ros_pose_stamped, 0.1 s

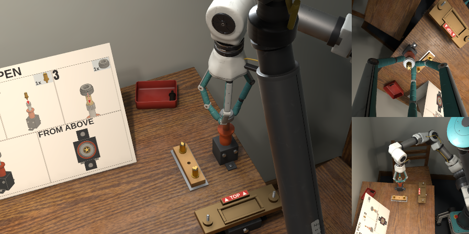R 643 -174 151, 0 0 -100, -2 100 0, 26, tips 0 -23 199, 4 17 197, -8 16 198. Base. Camera -86 353 1134, 59 -32 -74, -51 -86 -4
pose: {position: {x: 0.6429, y: -0.1743, z: 0.1505}, orientation: {x: 0.011, y: -1.000, z: 0.001, w: 0.001}}
gripper: {position: 0.0258}
thumb: {thumb_x: 0.0000, thumb_y: -0.0225, thumb_z: 0.1993}
index: {index_x: 0.0044, index_y: 0.0167, index_z: 0.1970}
middle: {middle_x: -0.0080, middle_y: 0.0163, middle_z: 0.1979}
base: {forward: 0.0000, left: 0.0000, turn_left: 0.000}

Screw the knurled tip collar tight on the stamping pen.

pose: {position: {x: 0.6450, y: -0.1768, z: 0.1508}, orientation: {x: 0.011, y: -1.000, z: 0.000, w: -0.001}}
gripper: {position: 0.0127}
thumb: {thumb_x: 0.0000, thumb_y: -0.0204, thumb_z: 0.1988}
index: {index_x: 0.0032, index_y: 0.0159, index_z: 0.1970}
middle: {middle_x: -0.0080, middle_y: 0.0130, middle_z: 0.1974}
base: {forward: 0.0000, left: -0.0002, turn_left: 0.000}
